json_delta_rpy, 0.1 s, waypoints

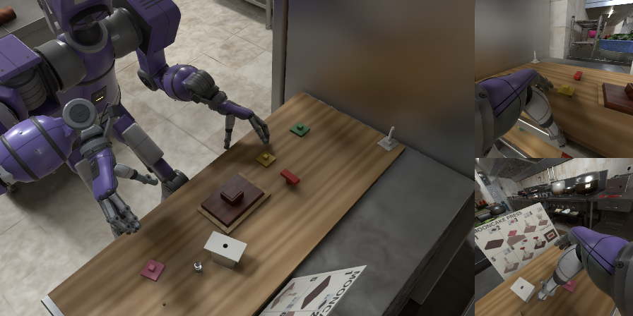R 501 -185 231, 61 36 -70, 53 -85 2, 96, tips 15 -12 123, 21 106 124, 4 106 125, -13 107 122. L 419 216 30, 54 -34 -77, -73 -64 -23, 96, tips 6 15 121, 21 -106 124, 4 -106 125, -13 -107 122. Base. Camera 1033 -421 973, -47 46 -75, 73 68 -5

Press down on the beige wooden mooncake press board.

{"right": {"position": {"x": 0.9, "y": 2.4, "z": -0.2}, "rotation": {"roll": -0.1, "pitch": -0.4, "yaw": 0.0}}, "left": {"position": {"x": 3.0, "y": 1.2, "z": -4.3}, "rotation": {"roll": 0.9, "pitch": -1.9, "yaw": 0.5}, "thumb": {"thumb_x": 7.0, "thumb_y": -2.2, "thumb_z": 1.6}, "index": {"index_x": 0.0, "index_y": 0.1, "index_z": 0.0}, "middle": {"middle_x": 0.0, "middle_y": 0.1, "middle_z": 0.0}, "ring": {"ring_x": -0.1, "ring_y": -0.1, "ring_z": 0.0}}, "base": {"forward": -3.1, "left": -9.3, "turn_left": -0.5}}
